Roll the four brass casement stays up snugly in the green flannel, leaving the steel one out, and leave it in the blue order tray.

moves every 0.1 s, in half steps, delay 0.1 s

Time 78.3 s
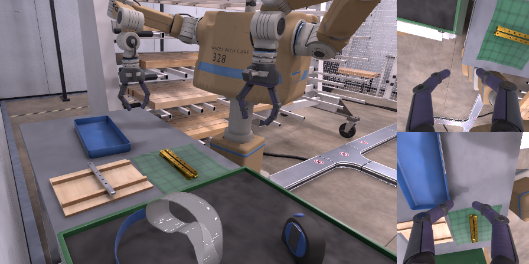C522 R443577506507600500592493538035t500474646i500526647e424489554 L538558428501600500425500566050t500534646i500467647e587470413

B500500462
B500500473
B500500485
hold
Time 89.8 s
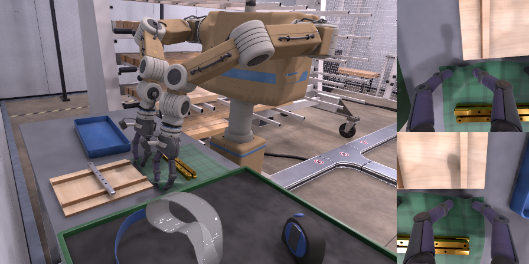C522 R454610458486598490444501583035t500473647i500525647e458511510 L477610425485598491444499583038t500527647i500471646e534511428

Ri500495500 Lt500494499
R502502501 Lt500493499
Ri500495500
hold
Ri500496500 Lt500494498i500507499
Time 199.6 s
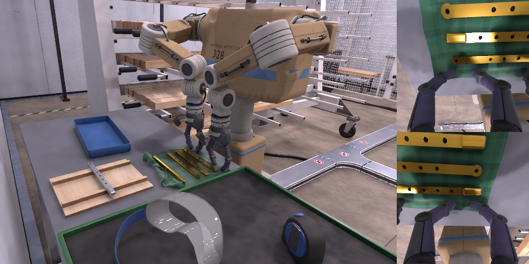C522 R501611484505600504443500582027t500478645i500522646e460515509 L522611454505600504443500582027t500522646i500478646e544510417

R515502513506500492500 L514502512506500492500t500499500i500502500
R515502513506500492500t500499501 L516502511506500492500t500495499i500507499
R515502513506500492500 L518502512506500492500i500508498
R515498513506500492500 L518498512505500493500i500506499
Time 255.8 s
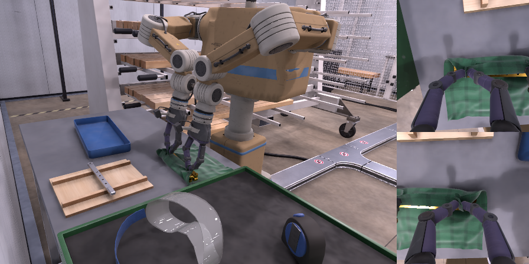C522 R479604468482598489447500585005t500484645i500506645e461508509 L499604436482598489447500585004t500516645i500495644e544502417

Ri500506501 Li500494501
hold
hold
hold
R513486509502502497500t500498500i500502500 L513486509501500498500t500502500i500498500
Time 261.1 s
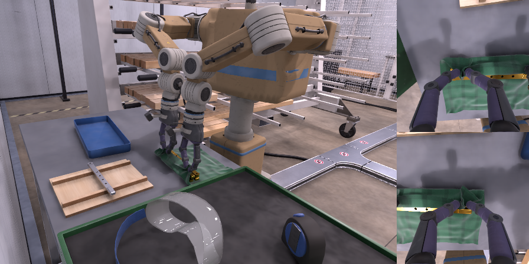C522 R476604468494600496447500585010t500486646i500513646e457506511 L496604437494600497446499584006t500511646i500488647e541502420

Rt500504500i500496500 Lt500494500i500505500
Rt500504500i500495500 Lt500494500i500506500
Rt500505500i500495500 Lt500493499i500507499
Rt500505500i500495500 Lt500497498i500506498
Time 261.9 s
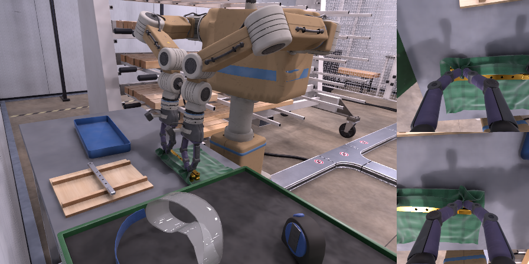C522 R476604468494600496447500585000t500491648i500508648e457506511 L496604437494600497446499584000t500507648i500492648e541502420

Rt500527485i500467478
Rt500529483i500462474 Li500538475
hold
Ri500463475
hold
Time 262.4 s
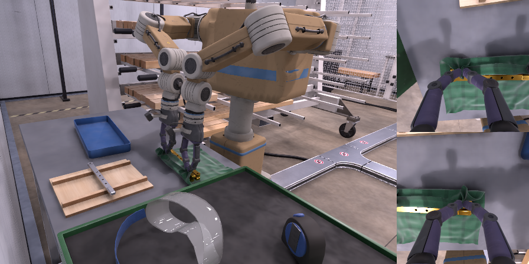C522 R476604468494600496447500585000t500492647i500507648e457506511 L496604437494600497446499584000t500506647i500492647e541502420

hold
hold
hold
R507494505498500506500 L505494503495500504500
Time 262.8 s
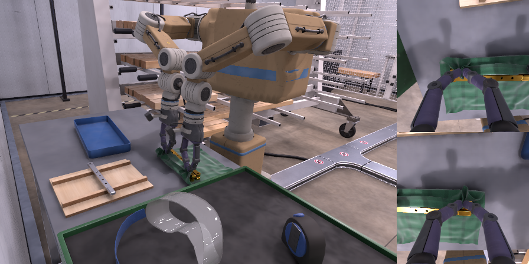C522 R476604468494600496447500585000t500492647i500507648e457506511 L496604437494600497446499584000t500506647i500492647e541502420

R512492508495500511500 L510492507493500510500
R515492510491500513500 L513494509491500513500
R518494512490500515500 L516496511490500515500
R518496512490500518500 L518496512490500518500
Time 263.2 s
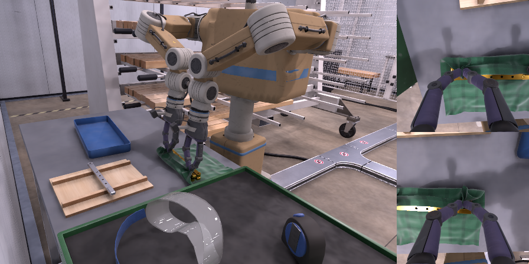C522 R479603469486599491447500585000t500492647i500507648e459505510 L498603438486599491447500585000t500506647i500492648e542502419

R516498511491500516500 L516496511491500516500
R516498511493500514500 L515498510491500513500
R512500511493500510500 L512500508493500510500
R507500507495500507500 L507500507497500505500
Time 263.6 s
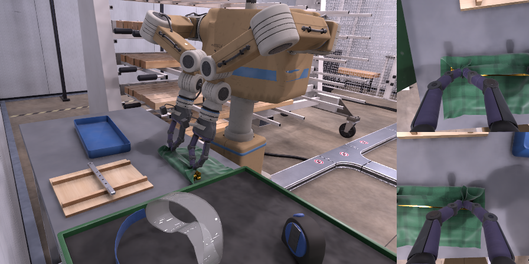C522 R482603471475596485447500585000t500492647i500507648e464505507 L501603440475596485447500585000t500506647i500492648e544502417

hold
hold
hold
hold
L502496501499500502500
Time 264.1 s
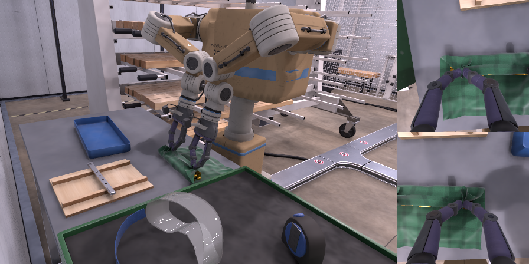C522 R482603472474595484447500585000t500492647i500507648e465506506 L502603440474595484447500585000t500506647i500492648e543502417

R502498504498500503500 L503498502498500503500
R504500505497500505500 L505500506497500505500t500472483
R504500505498500503500t500519488i500473483 L504498505497500505500t500481488i500528483
Rt500503495i500493494 Lt500498495i500507494
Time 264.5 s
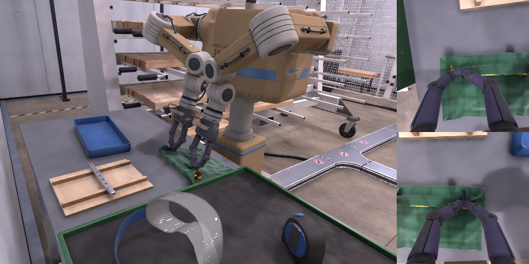C522 R483604472471594482447500585000t500492647i500507647e466506506 L502603441471594482447500585000t500506647i500492647e543503417

Rt500491499i500509499 L502498501t500511499i500492499
Rt500490500i500512500 Lt500512500i500489500
Rt500489501i500513501 Lt500512501i500487501
Rt500495500i500507500 Lt500505500i500494501
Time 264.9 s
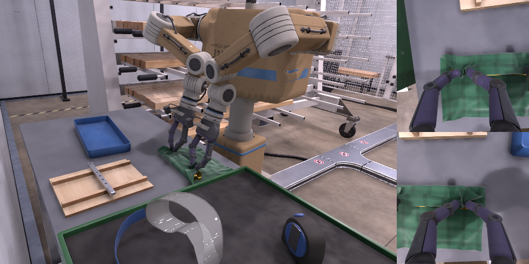C522 R482604472471594482447500585015t500484646i500515646e466506506 L502603441471594482447500585015t500517646i500485646e543503417

Rt500499500i500502500 Lt500501500
Rt500501500i500499500 Lt500499500i500501500
Rt500502499i500497499 Lt500499500
Rt500506498i500492497
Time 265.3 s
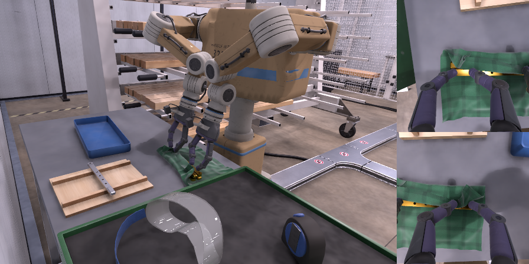C522 R483604472471594482447500585021t500481646i500518646e466506505 L502603441471594482447500585021t500519646i500481647e543503417

Rt500507498i500490497
Ri500493498
Rt500496502i500505503
R504494505t500492502i500510503 L504494505501500498500t500501500i500498500
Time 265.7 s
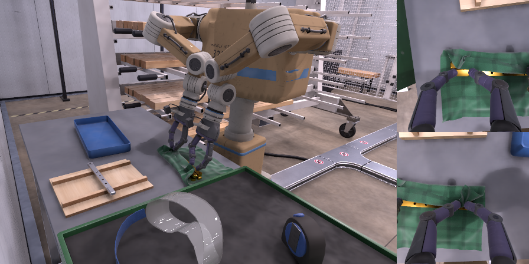C522 R483604472471594482447500585007t500487644i500511644e466506505 L502603441471594482447500585021t500519646i500482647e543503417

R512484508505500493500 L510484510505500493500
R521476515509500487500t500494501i500508501 L520476514507500486500t500504500i500496500
R527478521511500481500t500496500 L529478518510500482500
R532482524512500479500t500495500i500506500 L536482522511500481500t500505500i500495500
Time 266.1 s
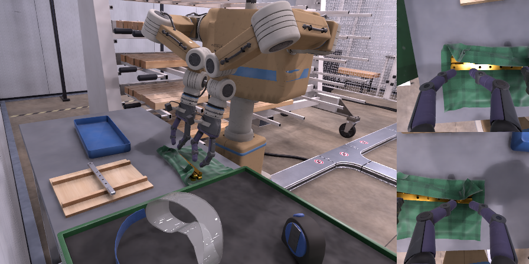C522 R487600475480597487447500585027t500478646i500522647e464504507 L506600443479597487447500585027t500522646i500479647e544499417

R535490527514498480500i500504500 L537490523511498481500t500504500
R537496528514500480500t500495500i500505500 L539496524514498480500t500505500i500494500
R537500528512500479500 L539498524514500480500t500504500i500496500e504494498
R537500528512498479500t500495500i500505500 L542500524511500481500t500505500i500494500e501494498
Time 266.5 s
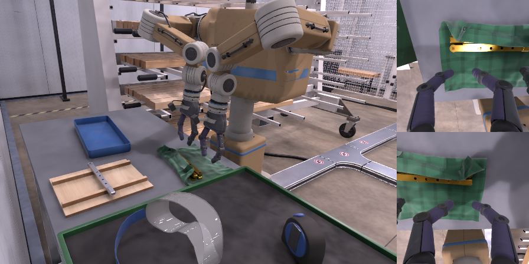C522 R494599480493600496446500584036t500473646i500526647e461504508 L514599448492600495446499584036t500527646i500474647e545499416

R537500528514498480500t500496500i500504500 L541500526511500481500i500496500e500506500
R535498527514500480500t500495500i500505500 L539498524511498481500t500505500i500495500
R533500525512500479500 L536500522511498484500
R527498521509500484500 L529498518509500487500
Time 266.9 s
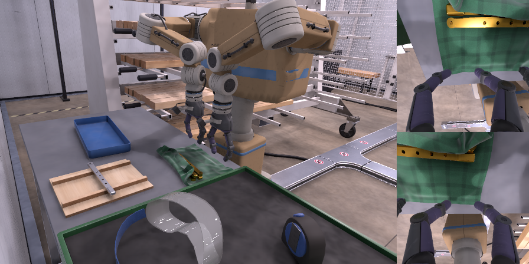C522 R503600486510599506446500584048t500467646i500532647e458508510 L524600453506600505445500584048t500533646i500468647e546499415

R514498512 L518498510
hold
R502498501501500498500
hold
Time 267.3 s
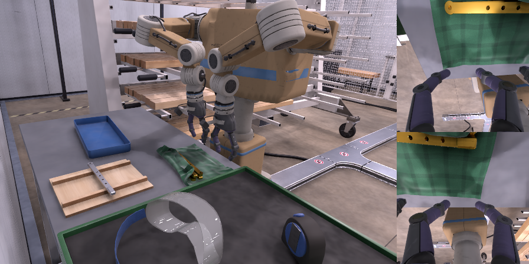C522 R505600487513599509446500584049t500467646i500532647e457509511 L526600455509599507446500584050t500534646i500467647e546499415

R501498503
hold
hold
hold
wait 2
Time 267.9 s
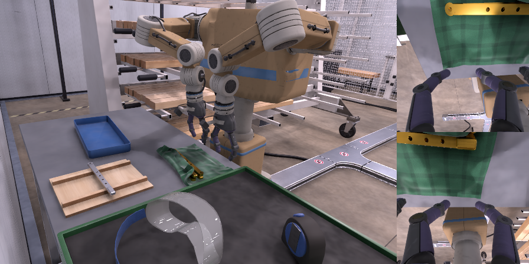C522 R505600487513599509446500584049t500467646i500532647e457509511 L526600455510599507446500584050t500534646i500467647e546499415

R492500494494500508500t500501500i500499500 L488500496497500505500i500501500
R482504488490500515500t500505499i500493499 L476504493492500512500t500495499i500507499
R477506484489500519500t500505500i500496500 L471506490489500516500t500495500i500505500
R474508482488502521500t500507499i500490498 L469508488486502520500t500494499i500508498
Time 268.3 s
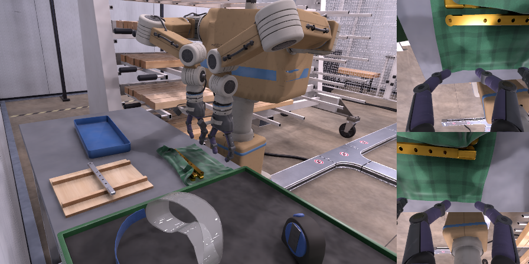C522 R502601485507600504446500584044t500469646i500529647e458508510 L522601453504600503446500584044t500531646i500470646e545500416

R473508479485502521500t500504500i500497500 L469508488488502521500t500487497i500519495
R473508479485500521500t500505499i500492498 L468506490489500519500t500496500i500504500
R475508480488500521500t500512497i500482495 L466506489488500518500t500498501i500500502
R475506483488502521500t500502500i500497500 L469508488488502518500t500500501i500500501
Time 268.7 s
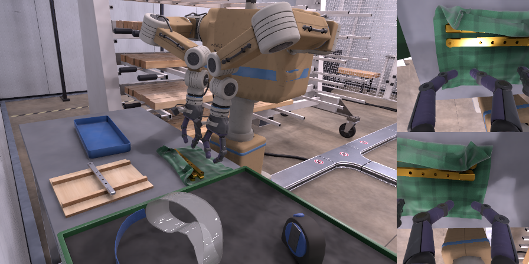C522 R496603480491599494446500584030t500476645i500522645e462507508 L515603450490599494446500584024t500522645i500481645e544501417

R485502490t500509498i500489497 L482504495492502512500t500502501i500498501
R497500498497500505500t500496502i500508503e495524504 Lt500500501
R499502502498500503500i500504502e495528504 L499500502498500503500i500499501
R492512497493500510500t500497502i500506503e509518497 L492510497495500511500t500495498i500507498
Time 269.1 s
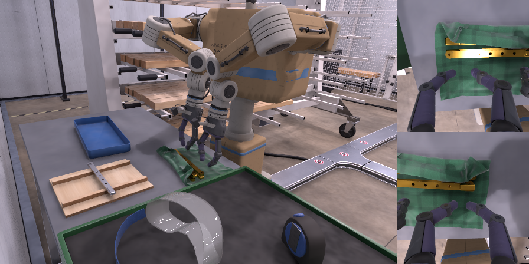C522 R493604477483598490447500585018t500481645i500516645e465509506 L511604448483598489447500585028t500524646i500479646e542502418

R488516492490500515500e517514493 L486516495491500516500t500498499i500501500
R493510495493500510500e508522498 L492510497t500493498i500508498
Re497528505 L499500502498500503500t500501501i500499501
R499502502498500503500t500502499i500497499e494536508 L499502502498500503500t500497500i500506499
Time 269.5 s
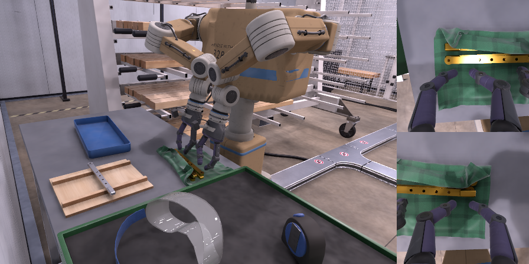C522 R491607476476596486447500585024t500479646i500520647e467514506 L509607447476596485447500585018t500519645i500484645e542505419

R497514501494500508500t500505498i500492497e508536503 L497514501494500508500t500501501i500500501
R496518499493500510500t500502500i500498500e516528499 L496518499493500510500t500495499i500508498
R493512495494500508500t500504499i500495498e508512498 L493510495495500507500t500500501i500496501
R492502494497500505500t500499501i500503501 L490502493498500503500i500496501
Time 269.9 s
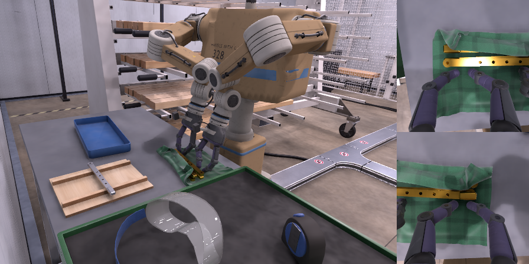C522 R490610475472594483447500585016t500483645i500516645e468520506 L508610446471594482447500585013t500517645i500487645e541508420

R489498495498500503500i500503501 L490500493498500503500
R489498495t500498501 L491498496
R489498495499500502500i500502501 L491496496499500502500
R491496496e496488499 L489496495
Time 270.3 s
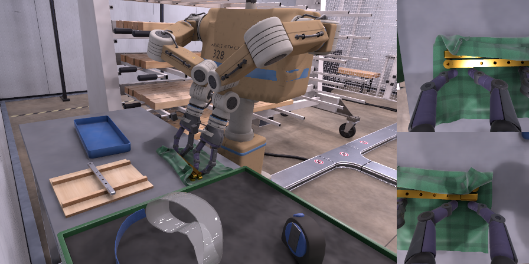C522 R487610473470593481447500585019t500482646i500518646e468520506 L505610444470593481447500585019t500518646i500482646e541509419

R492496494499500502500e496488499 L490498493499500502500
R492498494499500502500t500499500e498492499 L492498494
R489498495499500502500e498492499 L492496494498500503500t500501500
R491496496e498490499 L491496496
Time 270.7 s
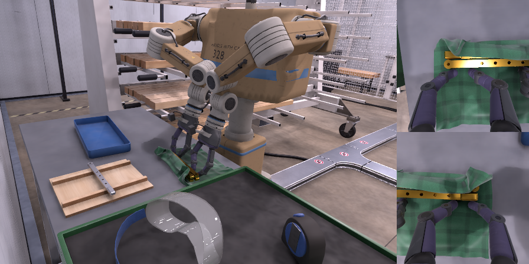C522 R485610472469593481447499585020t500482646i500518646e468519506 L503610443469593481447500585019t500518646i500482646e542509419

hold
R501498503
hold
hold
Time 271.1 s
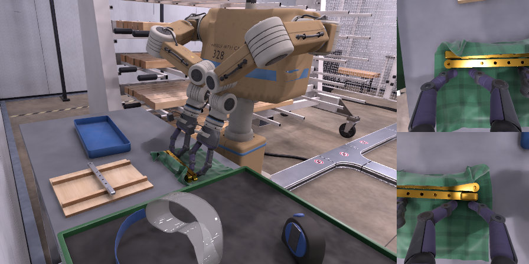C522 R484610471468593481447500585021t500481646i500518646e468517506 L502610442468593480447500585020t500519646i500482646e542509419

hold
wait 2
R509488508 L510488510501500498500
R517478514501500496500t500498500i500502500 L517476514503500495500t500501500i500498500
R514460512505504486500 L515460510510496490500
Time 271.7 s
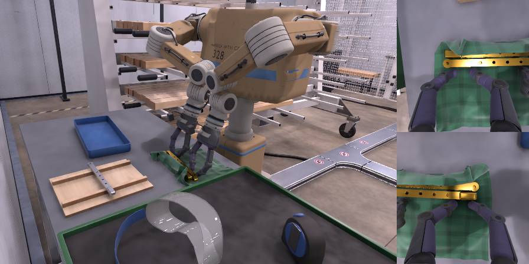C522 R485609472469593481447500585021t500481646i500518646e468516506 L503609443469593481447500585020t500519646i500482646e542507419

R504446508509512477500t500497500i500503500e465444512 L507446505517488483500t500503500i500496500
R495452504505526472500e459432518 L501452498524474483500
R492464502497540469500t500497500i500503500e453460526 L496466495531460487500t500504500i500496500
R490474500496550471500i500503500 L494476491531450490500t500502500
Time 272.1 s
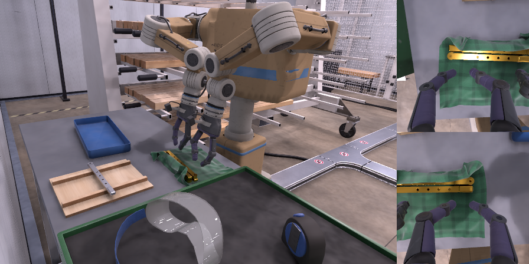C522 R486600473483598487460506591027t500478646i500521646e459506510 L505600443481598491435494576027t500522646i500479646e547500414

R488482499498552472500t500497500i500504500 L494482491528450490500t500503500i500497500
R488486499498554472500 L494486491528448490500
R488488496499554473500t500497500i500503500 L491486492527446489500t500503500i500497500
R487490494501552474500 L489488495524448487500
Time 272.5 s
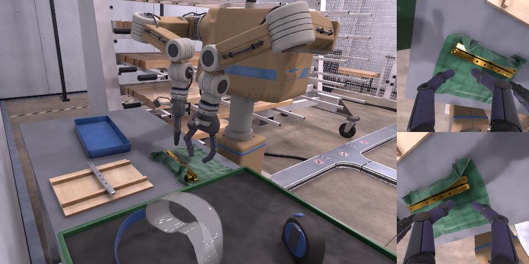C522 R484597473497599488495512599033t500475646i500524647e452507515 L504597442487599505413486548032t500525646i500476646e551501411

R486492493504552473500t500497500i500503500 L486492495523448484500t500503500i500496500
R485494490507552476500 L481496496522450481500
R486496485508552474500t500496500i500504500 L478496497522448481500t500504500i500496500
R487500484510550475500 L477498499521450480500
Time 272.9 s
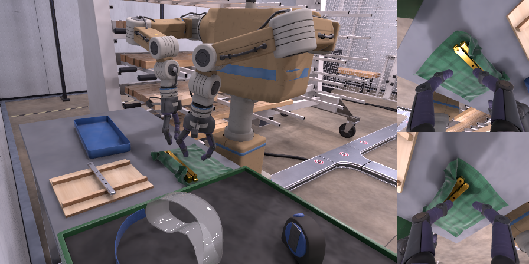C522 R481595470512599489536505593039t500472646i500527647e446510520 L500595440494598520401492508039t500528646i500472647e551504411

R486502481513550475500t500496500i500504500 L473500501520450478500t500503500i500497500
R486502478514552476500t500498500 L472502502520450475500t500502500
R485502480516550477500t500498500i500503500 L473504501518452474500t500503500i500497500
R489508485514542480500 L477510501514458476500t500502500
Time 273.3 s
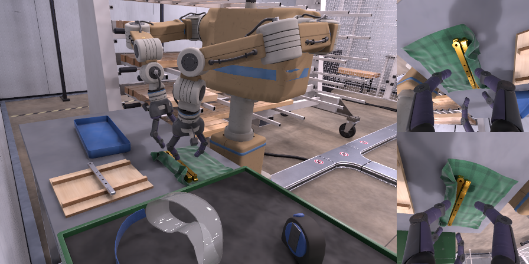C522 R478596466527596491569487572047t500468646i500531647e445514521 L494596440500594534405511470046t500532646i500469647e545508415

R491516489511534484500 L483516500511466481500
R496524495507520490500t500499500 L492524502505480489500
R500528500 L499528502
R503518502 L503518502
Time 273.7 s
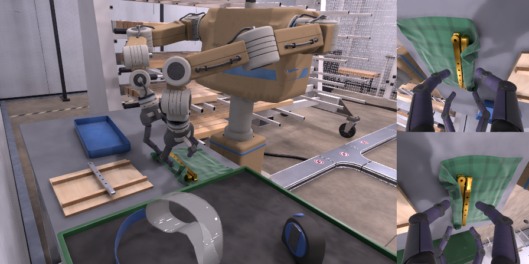C522 R476600462537593492582472551049t500467646i500533647e448518519 L490600440504590543418528450049t500533646i500467647e537514425

hold
hold
hold
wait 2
L508496506
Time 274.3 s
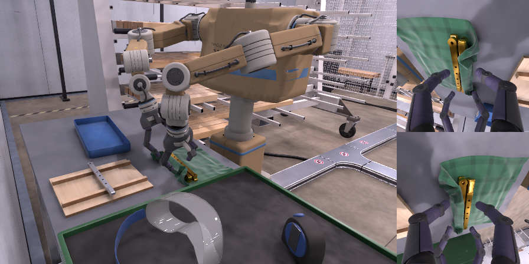C522 R477602462537593492582472550050t500467646i500533647e449520519 L490602440504590543418527449050t500533646i500467647e536515427

hold
hold
hold
R502510504 L508510503
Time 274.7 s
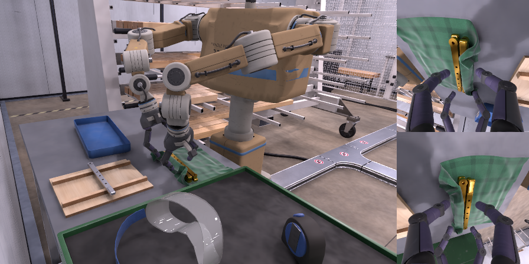C522 R477602462537593492582472551050t500467646i500533647e449520519 L490602440504590543418527449050t500533646i500467647e537515426

R505522506 L509524504
R510524507 L512524508
R512516508 L515516510
R515508510 L518508510
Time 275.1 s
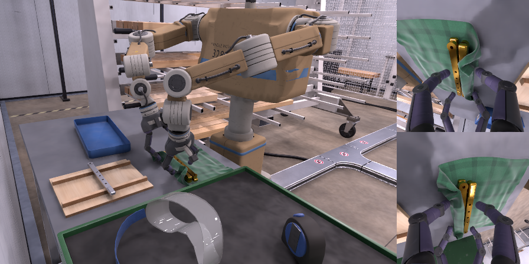C522 R478607463537593492582472551050t500466646i500533647e449523519 L491607441504590543418528449050t500533646i500467647e538519425

R516500511 L518500510
L513498509
hold
hold
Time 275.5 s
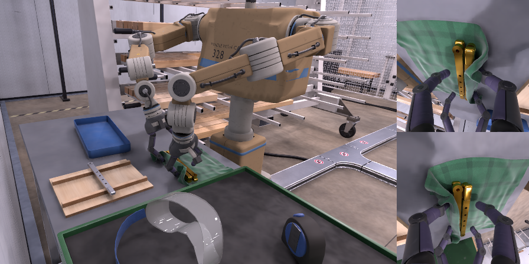C522 R480608464536593492582472551050t500466646i500533647e449524520 L494608442504590543418527449050t500533646i500467647e540519423

hold
R504492505 L507490505
R508484506 L508482506
R508480506 L508478506
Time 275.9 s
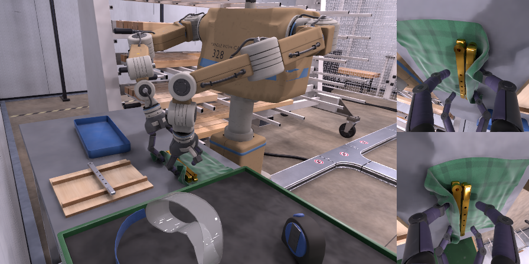C522 R480607465537593492582472550050t500466646i500533647e448523521 L494607442504590543418527449050t500533646i500467647e540519422

R505478506 L508478506
R507478507 L511480505
R510482507 L512480508
R508488506
